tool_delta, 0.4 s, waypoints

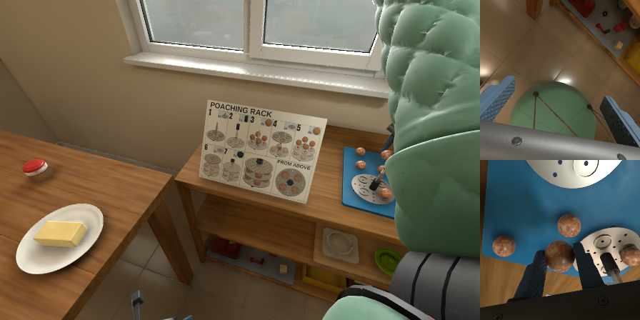R 562 540 620, -26 96 -7, 28 1 -96, 35. L -200 747 131, 12 93 35, 97 -18 14, 110. Base. Camera 1439, 0 68 73, 100 0 0

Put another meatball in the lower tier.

R455567523495500486497 L500501500 B500500500
